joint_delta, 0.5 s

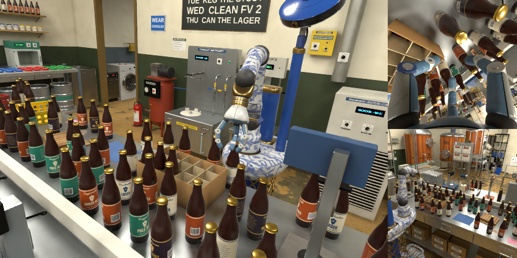R joints -31 3 -15 106 -1 47 3, 519 126 280, 40 8 -91, 88 22 41, 56, tips 0 -36 146, 31 18 146, -31 18 147. Torso joints 584. Base. Camera 1250 480 632, -77 -54 -34, -59 80 5

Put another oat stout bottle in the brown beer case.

R462512534501476485568499t500500500i500500500m500500500 B500500500
